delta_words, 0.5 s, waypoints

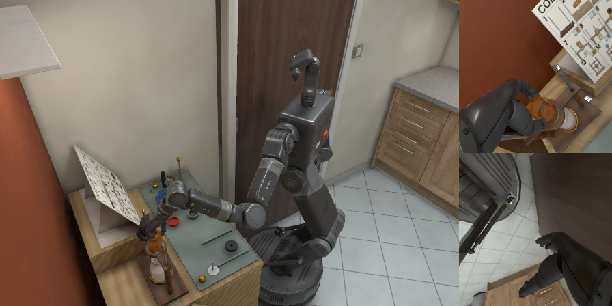R 362 1338 1554, 90 42 -8, -32 80 51, 96, tips 15 -12 123, 21 106 124, 4 106 125, -13 107 122, -28 104 102. L -280 1001 841, 0 100 0, 96 0 29, 46, tips 16 -17 124, 24 -78 125, 6 -78 125, -10 -43 56, -22 -42 51. Base. Camera 2055, 0 59 80, 100 0 0

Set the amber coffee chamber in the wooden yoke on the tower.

R right 0 tipaway 0 L down 46 close 15t501477495i499511498m500512497r500500500l501500500
